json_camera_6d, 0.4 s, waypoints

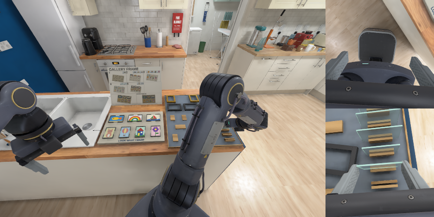R 402 99 725, -3 23 97, 100 -1 3, 75. L -309 148 378, 0 74 67, 64 -51 57, 110. Base. Head -50 42. Camera 645, 0 -74 -67
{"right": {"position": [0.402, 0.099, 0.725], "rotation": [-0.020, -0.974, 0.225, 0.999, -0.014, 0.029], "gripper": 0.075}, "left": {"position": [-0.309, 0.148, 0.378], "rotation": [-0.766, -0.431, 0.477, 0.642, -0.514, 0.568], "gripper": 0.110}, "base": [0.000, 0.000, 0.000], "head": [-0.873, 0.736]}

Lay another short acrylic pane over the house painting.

{"right": {"position": [0.315, 0.074, 0.702], "rotation": [0.260, -0.904, 0.340, 0.956, 0.291, 0.044], "gripper": 0.068}, "left": {"position": [-0.309, 0.148, 0.378], "rotation": [-0.766, -0.431, 0.476, 0.642, -0.515, 0.567], "gripper": 0.110}, "base": [0.000, 0.000, 0.000], "head": [-0.872, 0.736]}
